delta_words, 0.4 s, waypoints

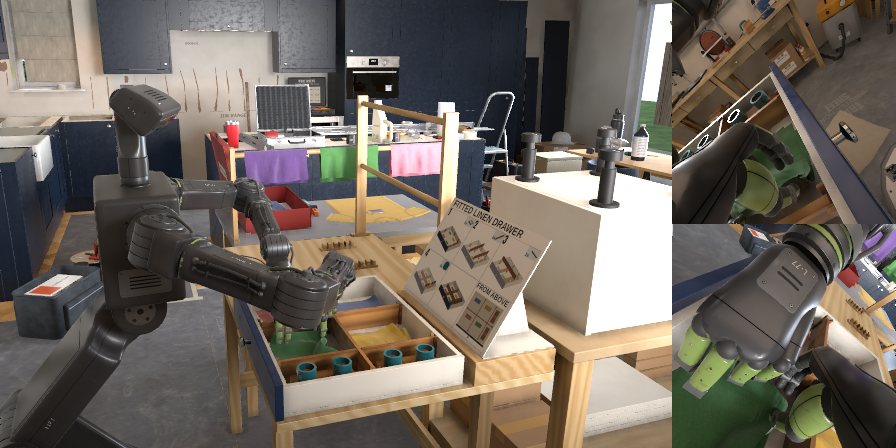R -38 668 1339, 2 100 -3, -31 3 95, 24, tips 15 27 124, 23 67 125, 6 66 125, -10 40 66, -22 40 58. L -133 669 1309, 2 100 -7, -31 7 95, 24, tips 15 -28 124, 24 -66 126, 7 -66 125, -10 -41 65, -21 -39 59. Base. Camera 717, 0 28 96, 100 0 0

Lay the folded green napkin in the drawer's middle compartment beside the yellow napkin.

R up 4 open 1t500501501i500500500m500502501r500500500l500499501 L up 3 tipaway 0 close 1t500500500i500500500r500501501l500500500 B500500500
